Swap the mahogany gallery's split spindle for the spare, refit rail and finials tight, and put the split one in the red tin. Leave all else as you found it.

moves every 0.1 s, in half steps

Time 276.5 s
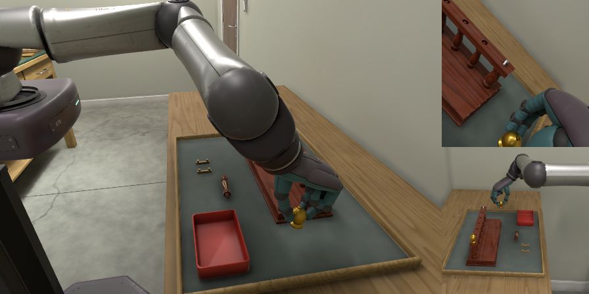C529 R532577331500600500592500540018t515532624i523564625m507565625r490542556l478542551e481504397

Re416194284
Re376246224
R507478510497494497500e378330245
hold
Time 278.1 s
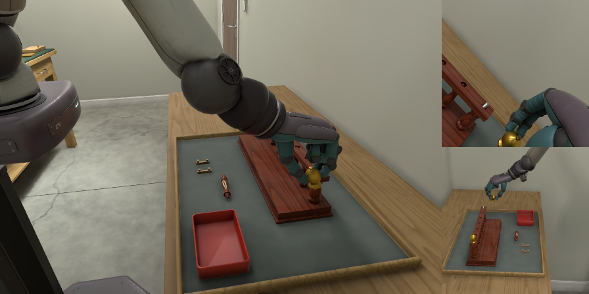C529 R540563343530595496591473532018t515532624i523564625m506564624r490543556l478542551e451450350

R528466546484568526500
R532468550476570543500
R534468554473550549500e519508628
R527474547481506546500e515510525
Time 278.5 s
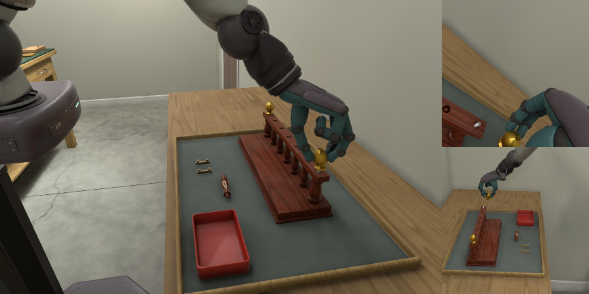C529 R544559350505597477600495497018t515531624i523564625m506564624r490543556l478542551e452447373

R516482529494464538500e511512422
R510490512508434532500e506520351
R507490504516420524500
R506490503520412517500t502522492m500490496
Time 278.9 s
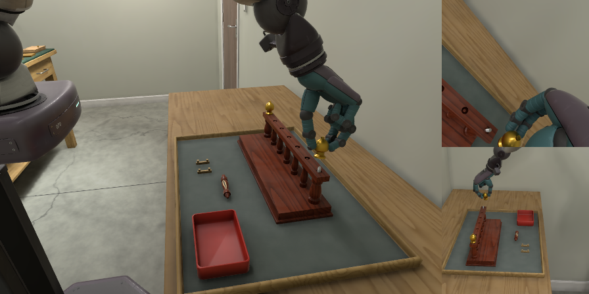C529 R546557355490597476595516526018t516532624i523564625m506564624r490543556l478542551e454450355

R504492501524404512500
R506492500527396509500
R506492497528388508500
R506494497528384505500
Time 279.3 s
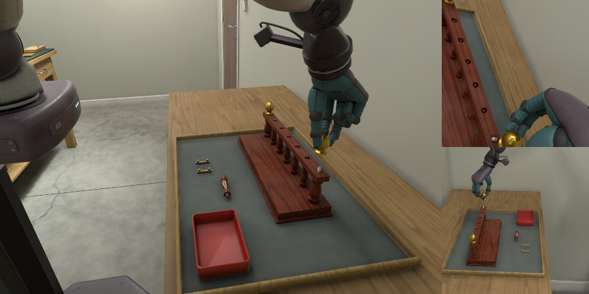C529 R547556356494599485563515576018t515531624i523564625m506564624r490543556l478542551e455465329

R503498497526388502500
R501504499523394499500
R500514500517416500500
R497526500511442500500
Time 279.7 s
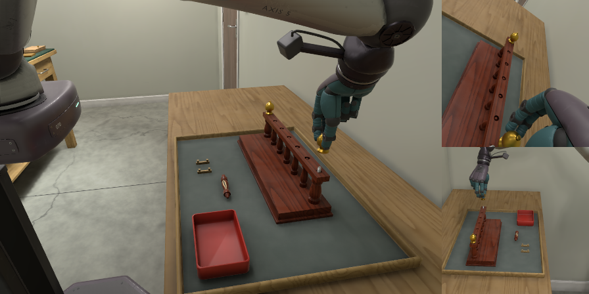C529 R548556357500600497506503600018t515531624i523564625m506564624r490543556l478542551e465484324

R497524500506468500500
hold
R497504500
hold
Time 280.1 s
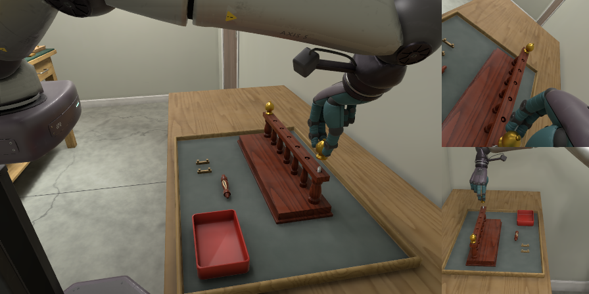C529 R548559357500600500491500600018t515532624i523564625m506564624r490543556l478542551e468490325

hold
hold
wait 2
Rt501521492
R497498503
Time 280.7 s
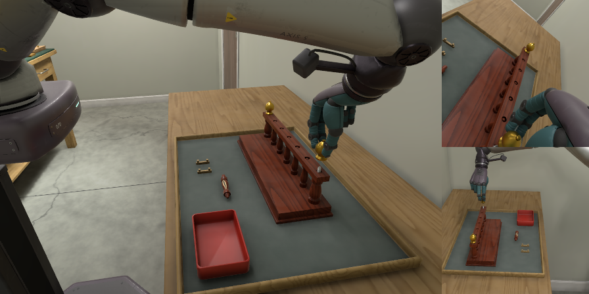C529 R548560357500600500492500600018t515531624i523564625m506564624r490543556l478542551e468490325

hold
hold
hold
R497506500
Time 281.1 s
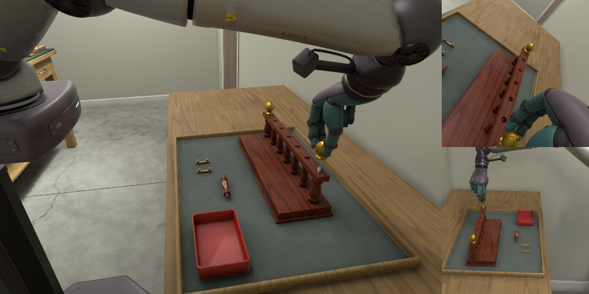C529 R548560357500600500492500600018t514531624i523564625m506565624r490543556l478542551e468490325

R496514499
R496520499
R497520497
R499516501
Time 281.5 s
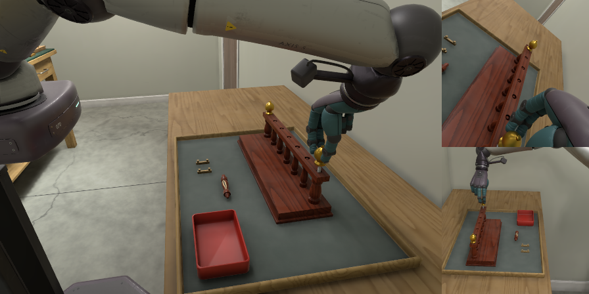C529 R548563356500600500492500600018t514531624i523564625m506565624r490543556l478542551e468491325

R497512503
R496508502
R494504497
R498502496
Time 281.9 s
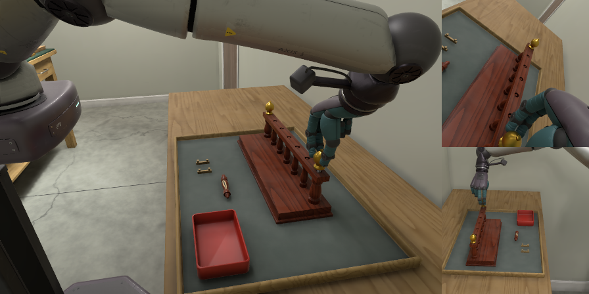C529 R547565356500600500492500600018t514531624i523564625m506565624r490543556l478542551e468492325

R501502499
R501504501
R497504503
R496506502
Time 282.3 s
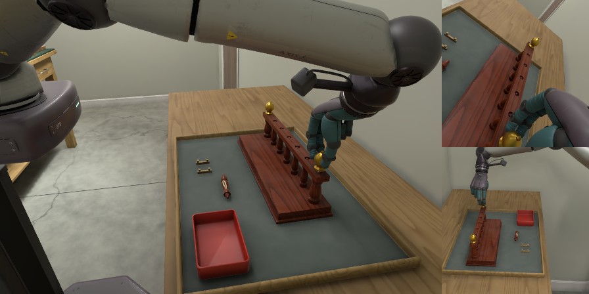C529 R548566356500600500492500600018t514531624i523564625m506565624r490543556l478542551e469493325

R496506502
hold
hold
hold
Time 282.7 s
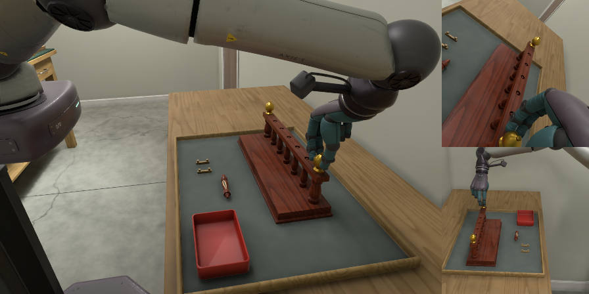C529 R548567356500600500492500600018t514531624i523563625m506565624r490543556l478542551e469493325

R497500503500542500500
R497500503500586500500
R494500503500620500500t503522492
R496500504499628499500
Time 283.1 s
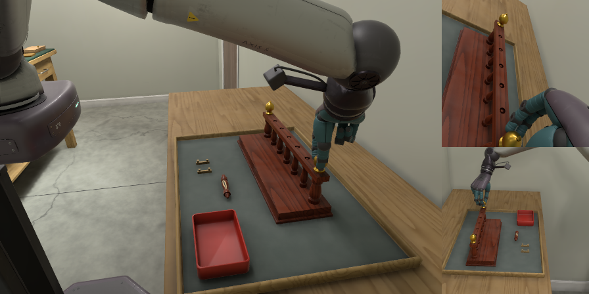C529 R548567357499600500539501592018t514531624i523563625m506564624r490543556l478542551e461484320

R496500504499630499500
R496502504499630499500
R496502504500624497500
R496502504499618499500
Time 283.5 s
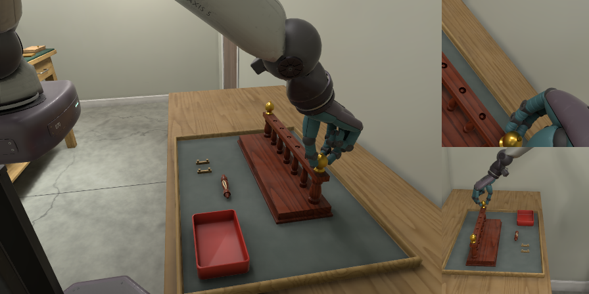C529 R548567357499600500591501541018t513531623i523563625m506565624r490543556l478542551e455464329

R497502503499608499500t506522492
R497502503499598499500e523448705
R497502503499590499500
R497502503499586499500e517502708
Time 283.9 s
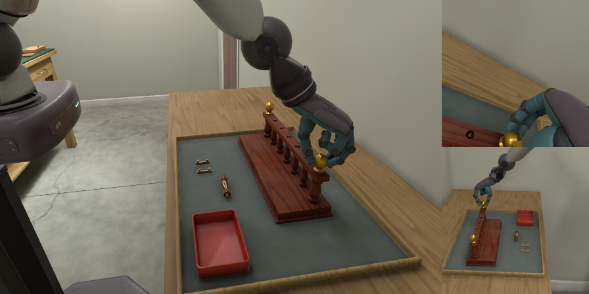C529 R548567357500600501599501484018t514532623i523563625m506565624r490543556l478542551e458452361

R499502501499588501500
R499502501499592501500e512550699
R500502503496602502500
R501500501496614502500e514600671
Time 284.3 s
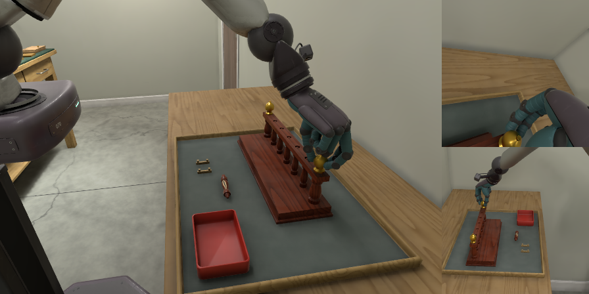C529 R548567357500600501575501434018t515531624i523564625m506564624r490543556l478542551e460458394

R501500501496624502500
R501500501497630500500
R501500501497632500500
R501500501497632500500
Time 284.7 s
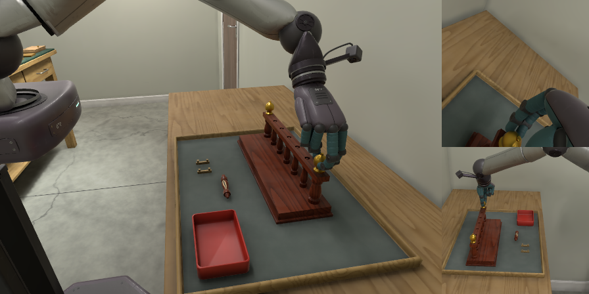C529 R548567357501600501509501400018t515531624i523563625m506564624r490543556l478542551e465477412

R501500501499632501500
R500500500500630503500
R497500500499600504500
hold
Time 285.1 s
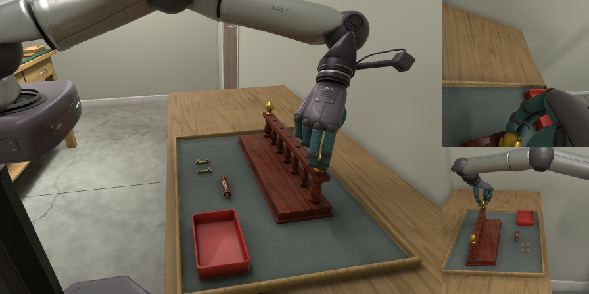C529 R549567357501600499444500417018t514531624i523563625m506564624r490543556l478542551e477494402

R496500502500522503500
hold
hold
hold
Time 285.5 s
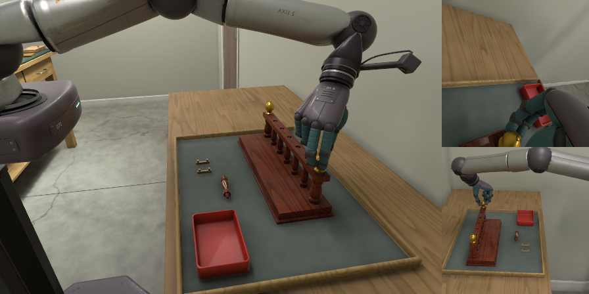C529 R549567357500600499439500420018t515531624i523563625m506564624r490543556l478542551e478496399

Rt502515496i499492498m500494498
R497500500501494501500t500503499i500498499m500498499
R497500500500456500500t500498500i500501500m500501500
R499500501500410500500t500497500i500504500m500504500
R497500503500376500500t500493500i500507500m500507500r500499501l500500501
